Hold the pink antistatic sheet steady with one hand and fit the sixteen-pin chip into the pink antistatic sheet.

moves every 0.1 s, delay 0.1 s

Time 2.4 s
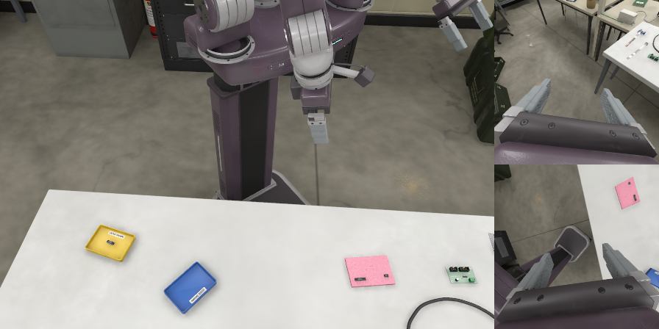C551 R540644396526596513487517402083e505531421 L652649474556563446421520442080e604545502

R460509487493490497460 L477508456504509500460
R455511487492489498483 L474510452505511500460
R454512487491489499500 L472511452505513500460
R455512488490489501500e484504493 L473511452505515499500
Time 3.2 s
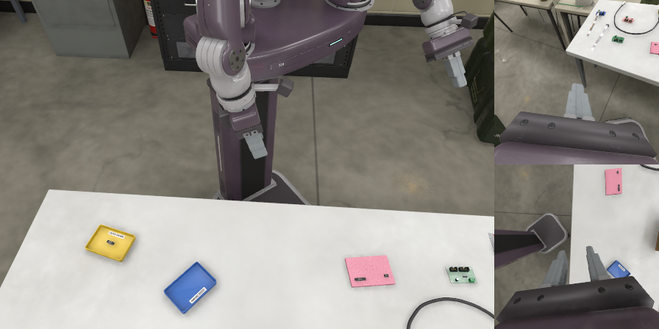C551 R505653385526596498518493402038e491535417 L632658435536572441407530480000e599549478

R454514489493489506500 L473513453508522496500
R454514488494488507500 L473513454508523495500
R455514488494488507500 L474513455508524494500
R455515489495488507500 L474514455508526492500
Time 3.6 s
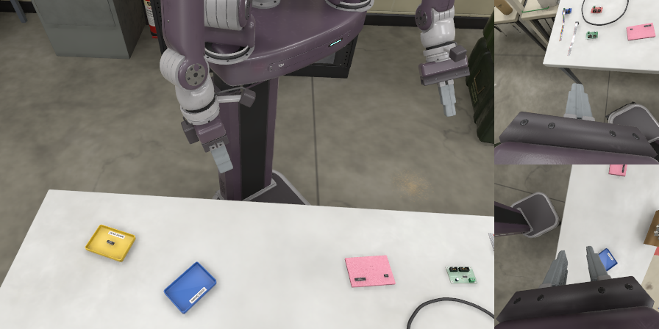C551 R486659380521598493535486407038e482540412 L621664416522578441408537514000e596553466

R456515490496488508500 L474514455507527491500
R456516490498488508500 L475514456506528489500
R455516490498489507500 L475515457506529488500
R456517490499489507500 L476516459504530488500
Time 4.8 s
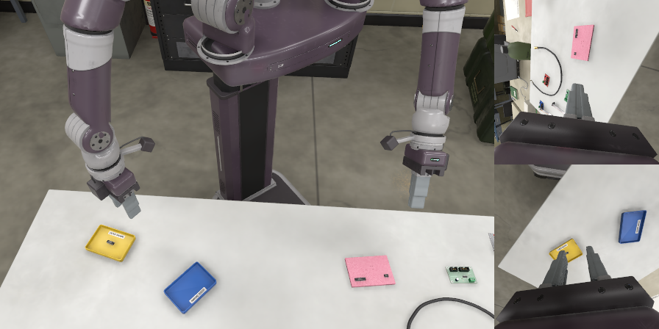C551 R434684367504600497579495439038e453565395 L594685366491579439511561578000e589580435

R465528493502488503500 L483521471490530490500
R469529494501489503500e488520494 L485522473490528492500e506537481
R473530495501489503500 L486524475490526493500
R480526496 L490522482492518496500
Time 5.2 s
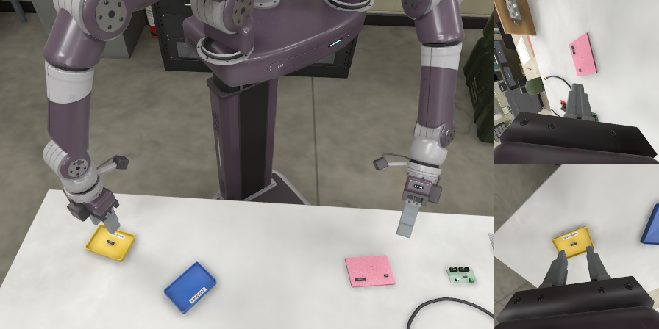C551 R421697364501600500588499453038e445579391 L587695354475573436547567558000e591595428

R487520497 L493519488496509498500
R493511499 L497512494
R497506501 L499507498499500500500
hold
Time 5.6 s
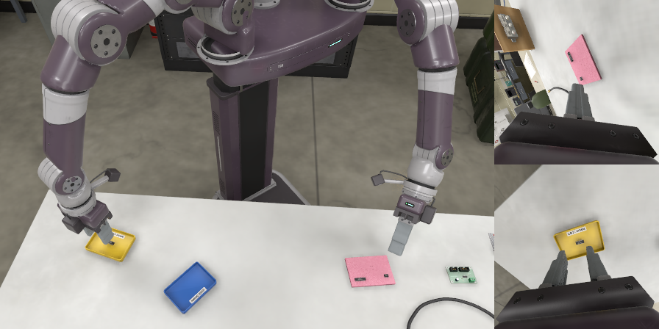C551 R418703363500600500589500454038e442585390 L585701350471571436552568552000e591603426

hold
hold
R500499501
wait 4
R500498502 L501498502
hold
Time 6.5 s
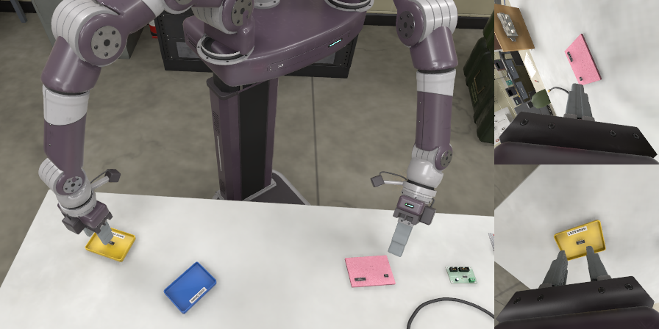C551 R418703363500600500589500454038e442586390 L585701350471571436552568552000e591603426

R501498502
hold
hold
R505507502500496500500 L501509503
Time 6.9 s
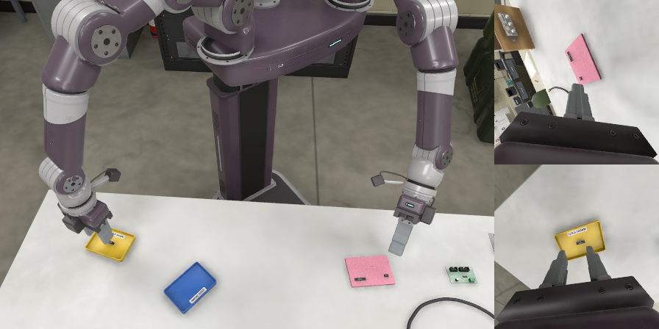C551 R418703364500600500589500454038e442585390 L585701350471571436552568552000e591603426

R509515503500493500500 L501518504
R509518503500493500500 L501520504
R506515502499496500494 L501515503
R503512502499498500500 L501511502
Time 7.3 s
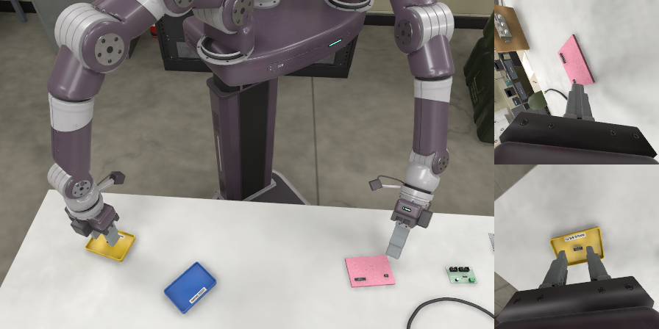C551 R421709364500600501592500462038e443590389 L585708351471571436552568552000e592610426

R501508502 L501508502
R501504501 L500504501
R500502501 L500503502
L500501501
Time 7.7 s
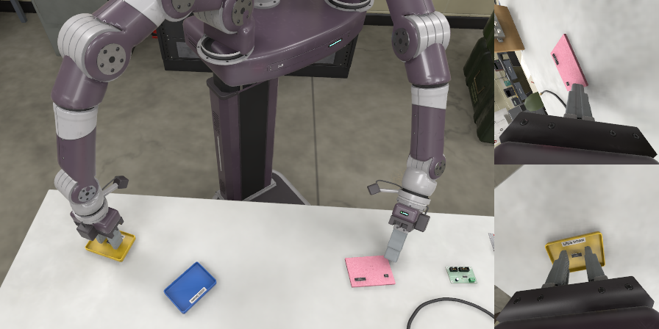C551 R421713364500600500593500463032e443593388 L585711351471571436552568552000e592613426

R500499501e502504502 Le499501501
hold
hold
hold
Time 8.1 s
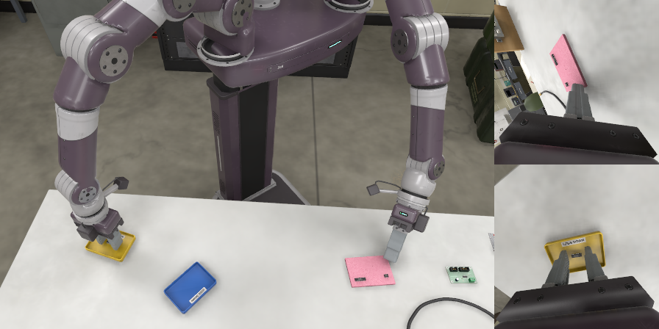C551 R421713364500600500593500463032e443593389 L585711351471571436552568552000e591614427

L501500501
L501501501
L500502501
L500503502
hold
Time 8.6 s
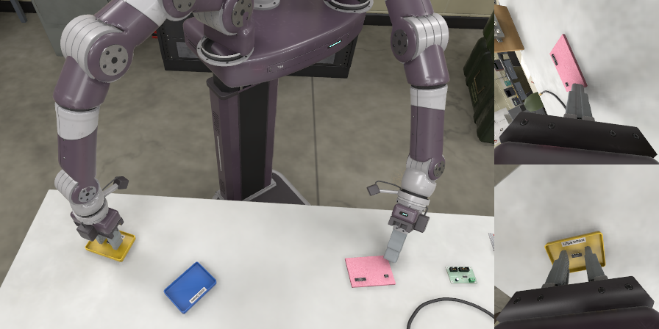C551 R421713364500600500593500462032e443593389 L585711351471571436552568551000e592614427

hold
hold
R500500500500500500469
hold
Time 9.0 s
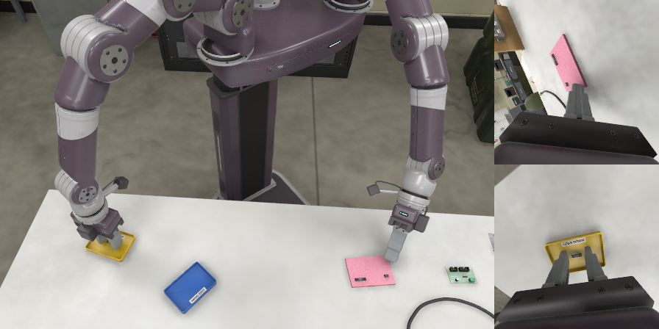C551 R421713364500600500593500462018e443594389 L585711351470570435552569551000e592614427

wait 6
R501500501
hold
hold
R507494500
R515487499500499500500
R530483496500497500500
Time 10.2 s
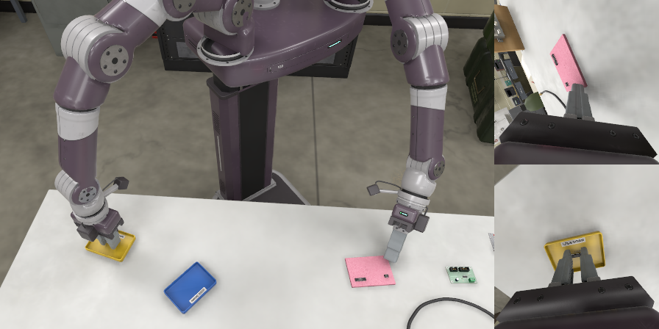C551 R423712364500600500593500463018e445591388 L585711351471570435552569551000e592614427

R544483495500495500500 L500504502
R552487494500494499500
R555489494500494499500
R555492493500495499500
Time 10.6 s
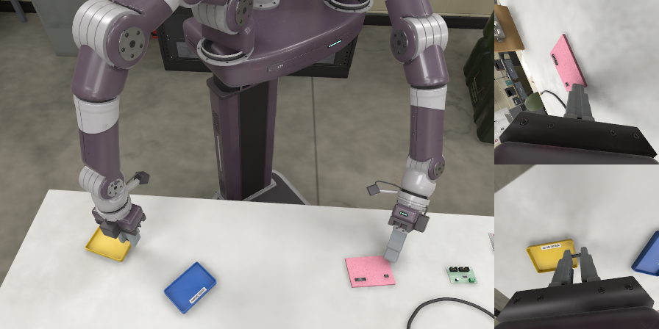C551 R440706362500600499595500469018e457583384 L585711351470570435552569551000e592614427

R555494493500495499500
R555495494500495499500
R555495494500495499500 L500503502
R556496494500495499500
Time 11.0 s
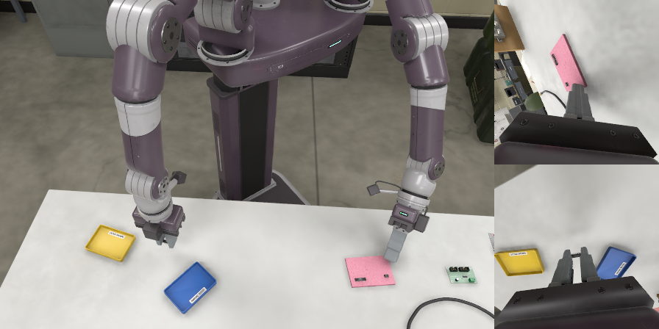C551 R463703359499600500597500476018e473579380 L585711351470570435552569551000e592614427

R556497494500495499500
R556497493500495499500
R555497494500495499500
R555498494500495499500
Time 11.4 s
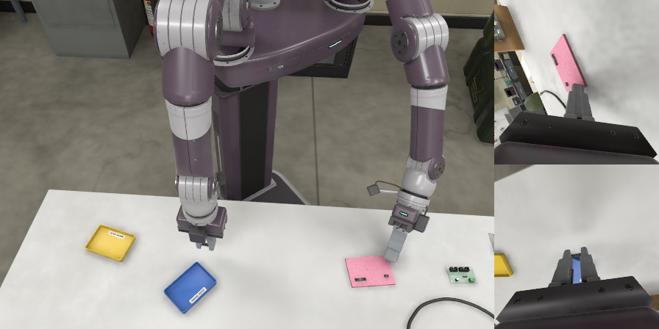C551 R485702357499600500598501483018e490578378 L585711351470570435552569551000e592614427

R556498494500495499500
R556499494500495499500
R556499494500495499500
R556499494500495499500
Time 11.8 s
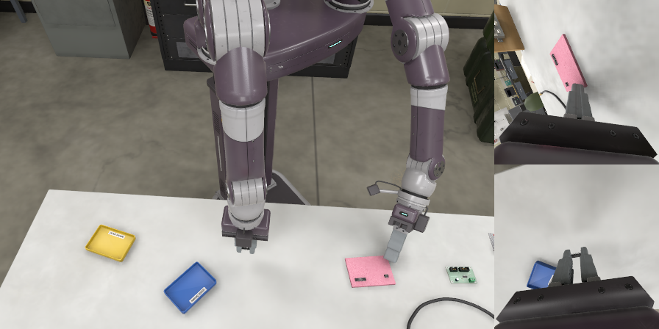C551 R508702354499600500599501490018e506579378 L585711351470570435552569551000e591614427

R556499494500495499500
R556501494500495499500
R556501494499495499500
R555501494499496498500
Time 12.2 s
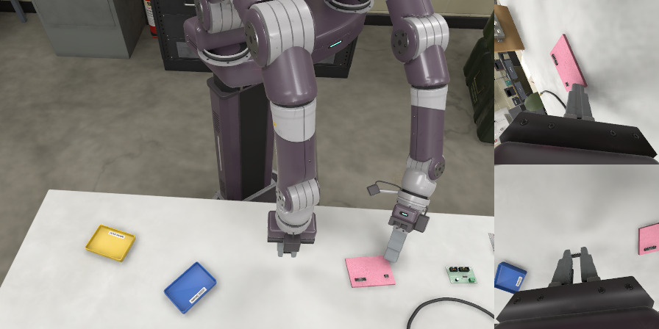C551 R530702351499600500600501497018e521582380 L585711351470570436552569551000e591614427

R556502494500496498500
R556503494500495499500
R555504494500495499500
R550504495499496499500
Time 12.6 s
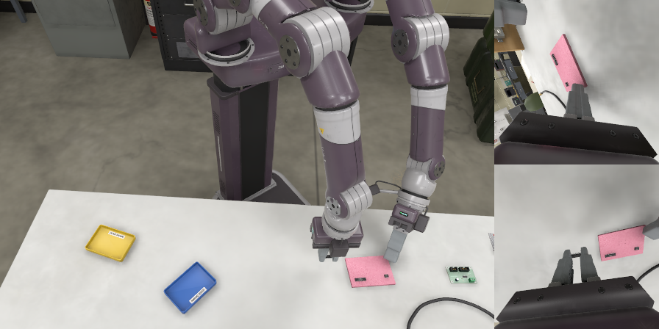C551 R553704349499600500600501503018e533590383 L585711351470570436552569551000e591614427

R545505495499497499500
R534505496
R523504498
R513502499
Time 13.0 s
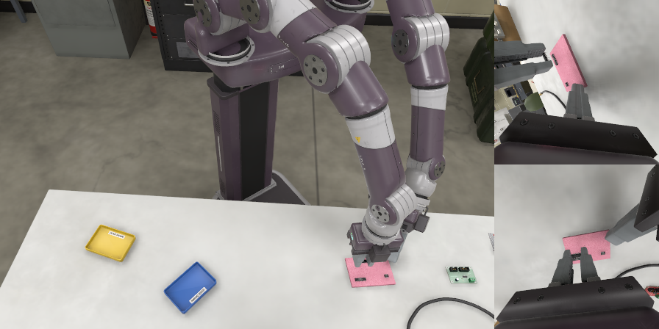C551 R569706347500600500600500507018e540598384 L585711351470570436551569551000e591614427

R507501499
hold
R501500500
hold
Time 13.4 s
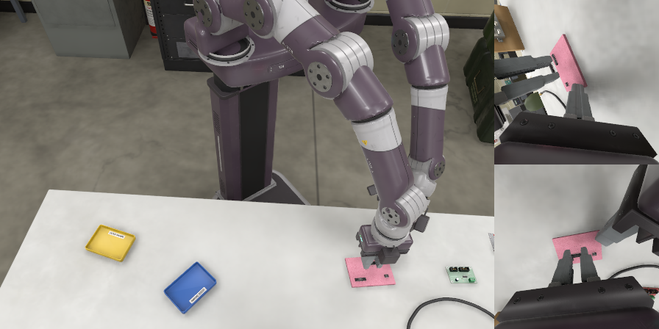C551 R572707347500600500600500507018e541599385 L585711351470570435552569551000e591614427

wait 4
R499499501
hold
hold
hold
R501507501
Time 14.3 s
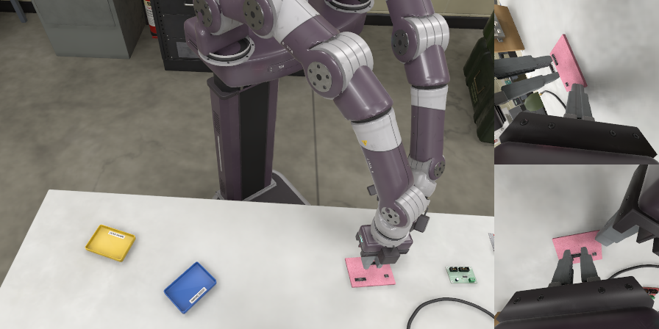C551 R572707347500600500600500507018e541599385 L585711351470570435552569551000e591614427

R502513502
R502513502
R501508502
R500505501
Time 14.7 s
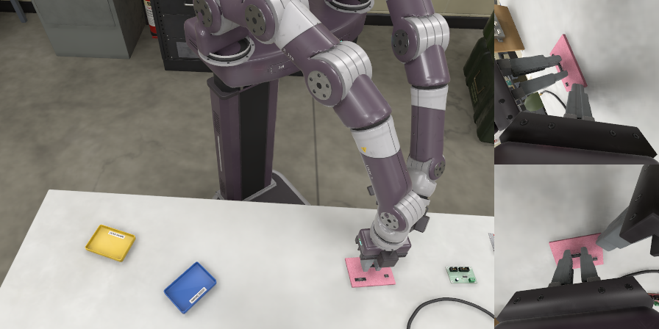C551 R573711347500600500600500507018e541604385 L585711351470570436552569551000e591614427

R500503501
R500502500
R500502501
hold
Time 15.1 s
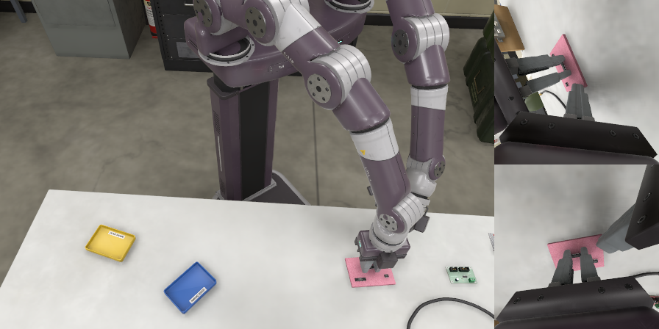C551 R573713347500600500600500507018e541605385 L585711351470570435552569551000e591614427

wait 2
R499500501
R499501501
R499502501
hold
